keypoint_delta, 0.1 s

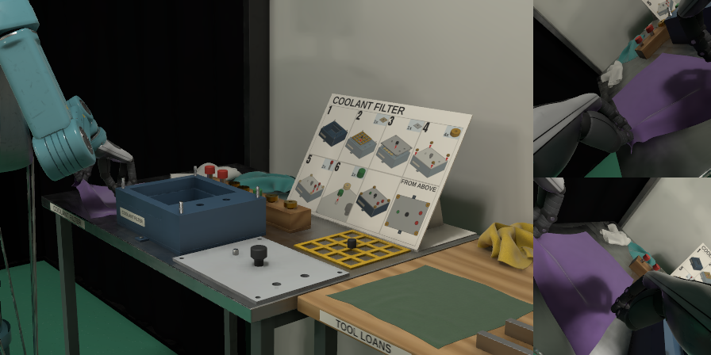R -351 460 1708, 0 100 0, 79 0 61, 0, tips 14 49 120, 23 50 125, 3 52 124. L -475 460 1867, 0 100 0, -79 0 -61, 0, tips 19 -43 123, 22 -56 126, 4 -47 122. Base. Camera 511, 0 24 97, 100 0 0

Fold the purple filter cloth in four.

R496502499496500498504500502t500489502i500505501m500505502 L500500500t501473486i498524489m501504498 B500500500
